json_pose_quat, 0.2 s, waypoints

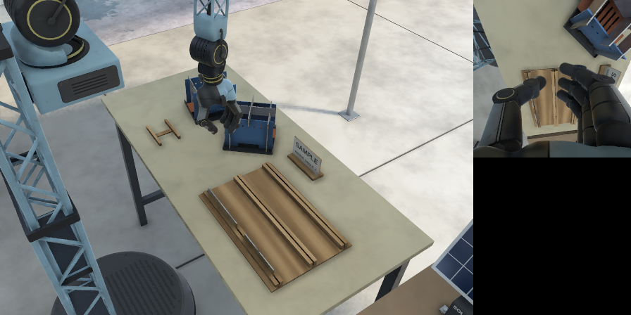R 473 -68 1069, 10 -1 -100, 99 -13 10, 22, tips 0 -23 176, 30 22 178, 0 21 178, -30 21 178. Camera -106 -1020 1940, 41 61 -67, 83 -56 0
{"arm": {"position": [0.473, -0.068, 1.069], "rotation": [0.037, 0.752, 0.657, 0.031], "gripper": 0.022, "thumb": [0.000, -0.023, 0.176], "index": [0.030, 0.022, 0.178], "middle": [0.000, 0.021, 0.178], "ring": [-0.030, 0.021, 0.178]}}

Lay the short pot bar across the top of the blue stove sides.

{"arm": {"position": [0.419, -0.237, 1.059], "rotation": [0.033, 0.746, 0.664, 0.028], "thumb": [0.000, -0.024, 0.176]}}
